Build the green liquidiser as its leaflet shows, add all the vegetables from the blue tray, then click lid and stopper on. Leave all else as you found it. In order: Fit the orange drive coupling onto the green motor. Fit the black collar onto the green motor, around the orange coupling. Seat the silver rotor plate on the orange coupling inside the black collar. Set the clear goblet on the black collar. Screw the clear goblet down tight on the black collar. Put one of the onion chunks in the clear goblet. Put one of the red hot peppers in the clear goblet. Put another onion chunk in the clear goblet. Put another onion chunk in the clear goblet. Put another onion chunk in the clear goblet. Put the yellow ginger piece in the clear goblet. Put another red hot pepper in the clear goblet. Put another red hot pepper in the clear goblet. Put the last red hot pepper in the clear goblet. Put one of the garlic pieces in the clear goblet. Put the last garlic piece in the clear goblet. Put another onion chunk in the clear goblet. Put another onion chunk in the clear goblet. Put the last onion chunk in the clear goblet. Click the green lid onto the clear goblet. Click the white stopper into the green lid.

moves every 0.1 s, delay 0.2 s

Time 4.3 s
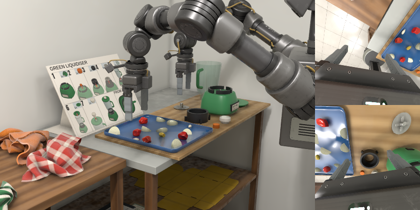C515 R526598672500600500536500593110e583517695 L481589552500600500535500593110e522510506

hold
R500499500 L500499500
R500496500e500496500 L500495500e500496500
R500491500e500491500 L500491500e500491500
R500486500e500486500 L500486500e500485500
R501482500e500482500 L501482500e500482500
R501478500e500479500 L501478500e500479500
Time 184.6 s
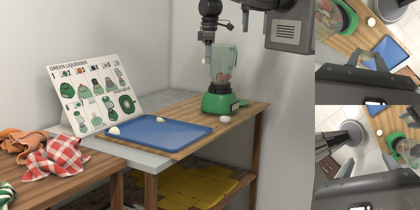C515 R589533639500600500436500577082e633438677 L550563664500600500484500401044e510470624

L524468542e541483521
L527480547e547493526
L527493550e551503529
L525513546e547516529
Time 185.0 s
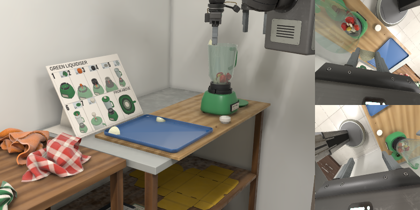C515 R589533639500600500436500577082e633438677 L558546679500600500484500401044e525458631

L520531537
L512547522
L504552509
L499546501
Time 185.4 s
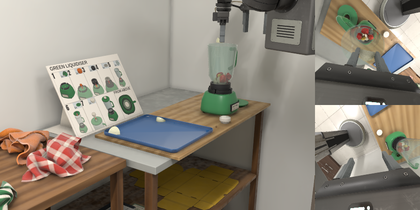C515 R590533639500600500436500577082e633438677 L569550697500600499484499401044e544463642

L498533499500500500516
L500517499
hold
hold
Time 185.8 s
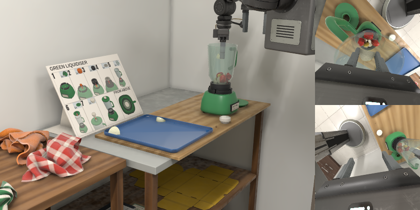C515 R589533639500600500436500577082e633438677 L569567699500600500484500401044e546476646

L500500499
hold
hold
hold
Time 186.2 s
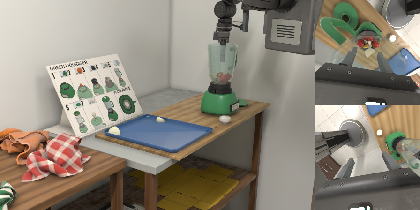C515 R590533639500600500436500577082e633438677 L570569699500600500483499401060e546477646

hold
hold
L501486500500497500500
L500471500500493500500
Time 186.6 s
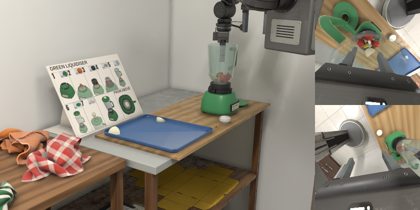C515 R589533639500600500436500577082e633438677 L570569699500600500483500401060e546477646

L498455500501490500500
L495449496500487500500
L481454488500485500500e484465483
L466468480500483500500e469471477
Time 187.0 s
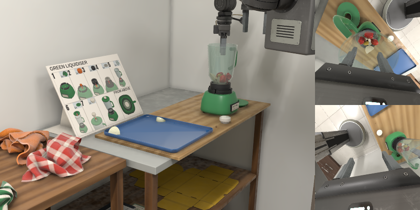C515 R589533639500600500436500577082e633438677 L570559699500600500491500400060e545471645

L453487473500484500500e458479473
L449500470499485499495e455490473
L448513470499486499500e454501474
L453524472500486500500
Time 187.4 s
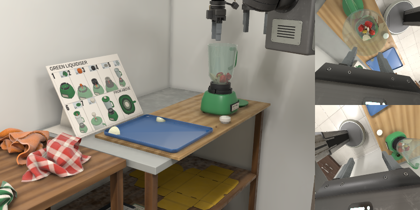C515 R590533639500600500436500577082e633438677 L558545692500600501514501401060e534459637

L460536476500486500500
L466543480500486500500
L469548482499486500500
L470550482499486500500
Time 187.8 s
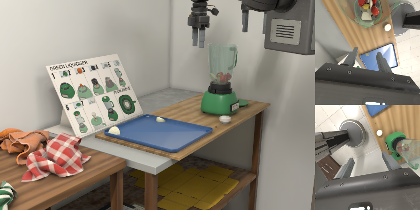C515 R589533639500600500436500577082e633438677 L539554681500600501533500406055e516463627

L470551482500486500500e479532489
L470551482500486501500
L471549483501487501500
L472549483501487500500
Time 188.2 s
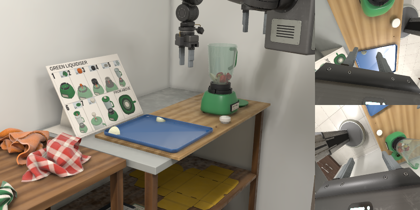C515 R589533639500600500436500577082e633438677 L526574674501600499551499414055e506477623

L471549483500487500500
L470550482500486500500
L471549483500487500500e491534488
L472547483500487501500e494531489
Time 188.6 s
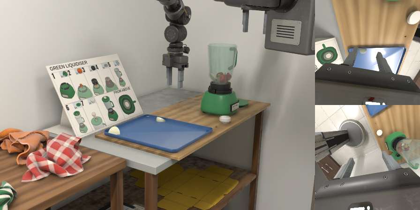C515 R589533639500600500436500577082e633438677 L514594667500600500566500425055e500491618

L478537487501490501500e496524492
L485526491501493500500
L493513495500496500500
hold
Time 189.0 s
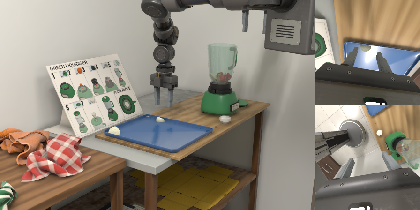C515 R589533639500600500436500577082e633438677 L503613660500600500578500438055e497504614

L500500500
hold
hold
L501510500
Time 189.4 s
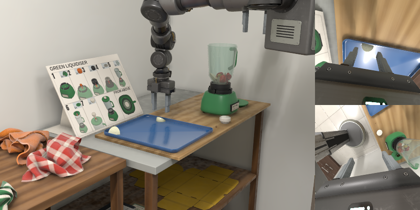C515 R589533639500600500436500577082e633438677 L501616659500600500580500440055e497506613

L501519500
L501522500
L500517501
L500513500
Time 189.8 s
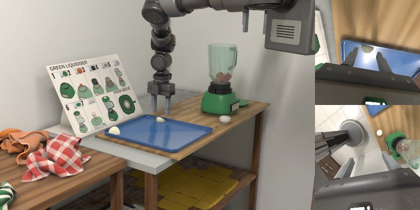C515 R589533639500600500436500577082e633438677 L502620659500600499580499440055e498509614

L500509499
L500505500
hold
L501500500
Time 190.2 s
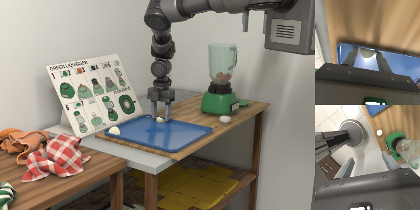C515 R589533639500600500436500577082e633438677 L501626659500600499580500440055e499514614

L501500500501500500482
hold
L500500500500500500500
hold
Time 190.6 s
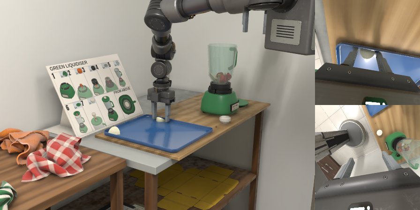C515 R589533639500600500436500577082e633438677 L502626659500600500580500440055e499514614

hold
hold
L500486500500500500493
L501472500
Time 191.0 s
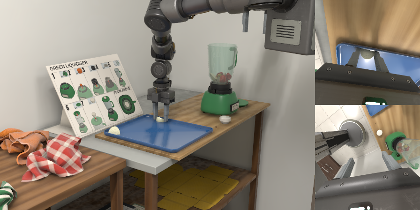C515 R589533639500600500436500577082e633438677 L502626659500600500580500440042e500514614

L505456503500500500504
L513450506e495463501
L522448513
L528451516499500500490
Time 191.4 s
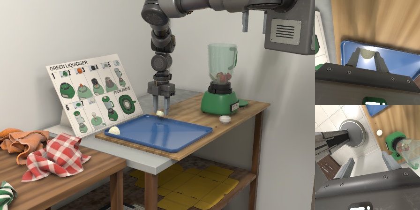C515 R589533639500600500436500577082e633438677 L502617660500600500580500440042e497508613

L532452519
L532452519500500500504
L531452518
L531453518e516469515
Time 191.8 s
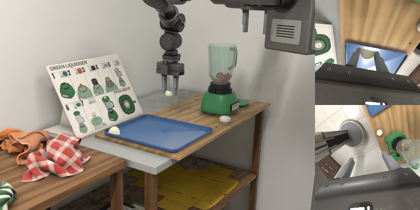C515 R589533639500600500436500577082e633438677 L512597666500600500580500440041e498494616

L531452518e519468516
L532453518e521470516
L532453519e522471515
L532453519e525470515
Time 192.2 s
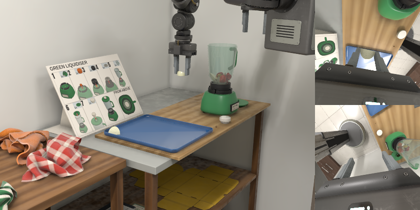C515 R589533639500600500436500577082e633438677 L525577673500600500580501440042e504481622

L532454519e530463514
L534456519e534464514
L538460522e538471517
L542467524e542478519
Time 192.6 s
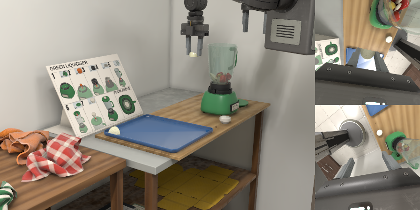C515 R589533639500600500436500577082e633438677 L538558680500600500580500440042e514469627

L546478528e549483522
L548492529e550494523
L544512527
L536529522
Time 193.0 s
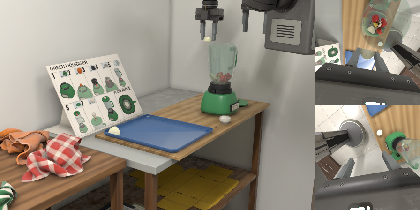C515 R589533639500600500436500577082e633438677 L554545690500600500580500440042e531458635

L522545513
L508551505
L500544500
L499531499500500500516
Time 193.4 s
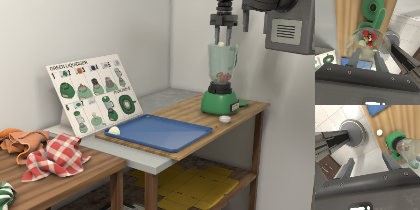C515 R590533639500600500436500577082e633438677 L570554699500600499580500440042e546466644

L500516500500500500500
L501506500
hold
hold
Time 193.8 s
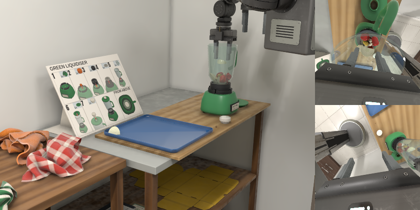C515 R589533639500600500436500577082e633438677 L569568699500600499580500440056e546476646

hold
hold
hold
L501487500500502500500
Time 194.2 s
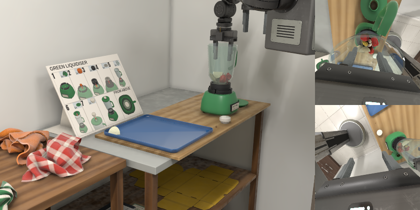C515 R589533639500600500436500577082e633438677 L570568699500600500580500440058e546476646

L501472499500503500500
L499456499500505500500
L496450496500507500500
L482455487500508500500
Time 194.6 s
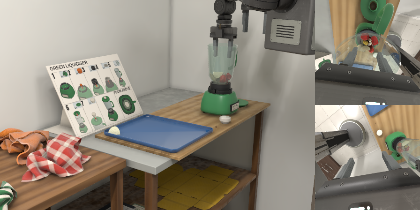C515 R589533639500600500436500577082e633438677 L570563699500600500579500439058e546473646

L469470477500509500500
L457486470500508500500e456481473
L453499467500508499480e454488471
L451508465499507499500
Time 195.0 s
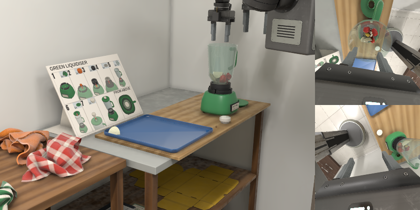C515 R590533639500600500436500577082e633438677 L564546694500600500572500431058e539460639

L454513466499507500500
L456520468500507501500
L459526469500508500500
L460530470500508500500
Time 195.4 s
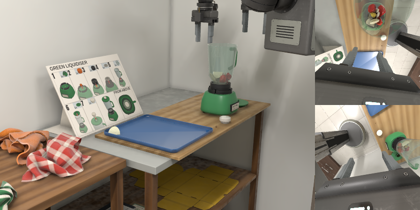C515 R589533639500600500436500577082e633438677 L544548681500600500564500423058e520458627

L459531471499507500500e470515477
L459532471500507500500e472515476
L461532471500507500500e473518475
L461532471500507500500e471527473
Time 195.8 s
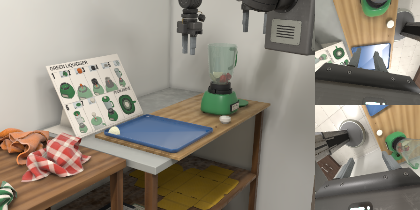C515 R589533639500600500436500577082e633438677 L527560669500600500555500417038e506464617

L461531471500507500500e473527472
L460532471500507500500e474529470
L460533471500507501500e477530470
L459533471500507501500e480527470
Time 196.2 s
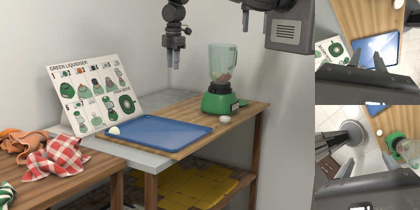C515 R589533639500600500436500577082e633438677 L511572657501600500547500412038e494473606

L460532471500507500500e482528469
L461531471500507500500e484526469
L460532470500507501500
Re500500500 L460532471500507501500e490525474
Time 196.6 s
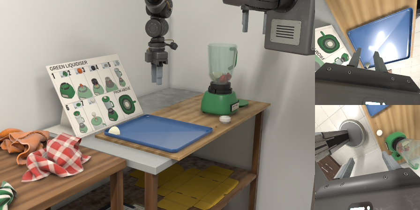C515 R589533639500600500436500577082e633438677 L495586646500600500538500407038e486484594

L460532471500507500500
L460532472501507500500
L460531472501508501500
L462531471500507501500e497524485
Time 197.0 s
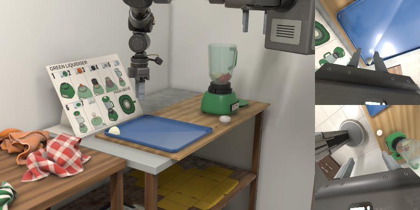C515 R589533639500600500436500577082e633438677 L478599634500600499528499404038e481495584

L464529473500507500500
L471524478500505500500
L479516485501504501500
L490508493
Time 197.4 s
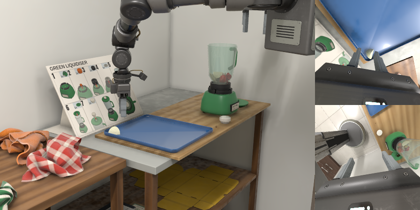C515 R589533639500600500436500577082e633438677 L463612622501600499518499402038e480504578

L496502497
hold
hold
hold
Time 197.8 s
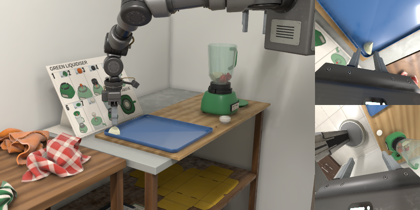C515 R589533639500600500436500577082e633438677 L457616618500600500515500401038e480507577

hold
L501504500500496500500
L502509499500492500500
L503517499499492500500
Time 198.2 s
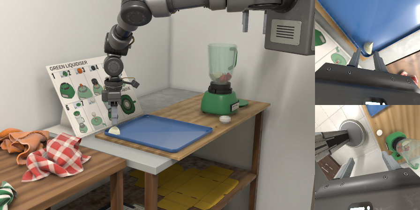C515 R589533639500600500436500577082e633438677 L457616618500600500515500401038e480507576

L502521499500494500500
L501521499500496500500
L500516499
L500508500
